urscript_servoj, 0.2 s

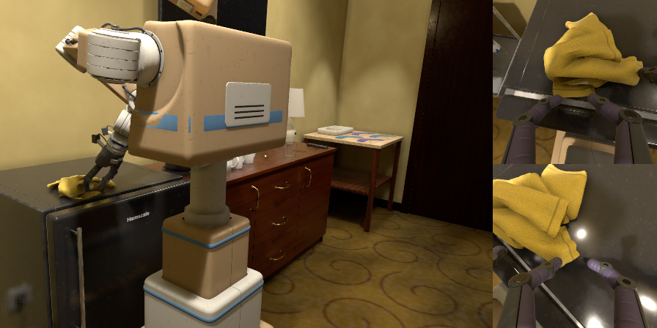R joints 99 0 -124 90 -41 -8 -134, 432 -10 894, 26 26 -93, 70 -72 0, 38, tips 0 -28 146, 0 27 147. L joints 99 -16 -129 117 -78 -30 -31, 351 115 891, 54 11 -84, 20 -98 -1, 39, tips 0 28 146, 0 -28 147. Torso joints 547. Base. Camera -647 776 1232, 55 -81 -22, -82 -57 5
servoj([1.7265, -0.0060, -2.1584, 1.5690, -0.7161, -0.1323, -2.3384]) # right
rq_move(178) # right
set_thumb([0.000, -0.028, 0.146]) # right
set_index([0.000, 0.027, 0.147]) # right
servoj([1.7256, -0.2830, -2.2485, 2.0469, -1.3607, -0.5286, -0.5486]) # left
rq_move(176) # left
set_thumb([0.000, 0.028, 0.146]) # left
set_index([0.000, -0.028, 0.147]) # left
set_torso([0.547])
set_base([0.000, 0.000, 0.0000])

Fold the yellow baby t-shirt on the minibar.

servoj([1.6829, -0.0340, -2.1799, 1.5085, -0.6907, -0.1398, -2.3725]) # right
set_thumb([0.000, -0.027, 0.147]) # right
servoj([1.6867, -0.2659, -2.2813, 1.9868, -1.3248, -0.5576, -0.6087]) # left
rq_move(175) # left
set_thumb([0.000, 0.028, 0.147]) # left
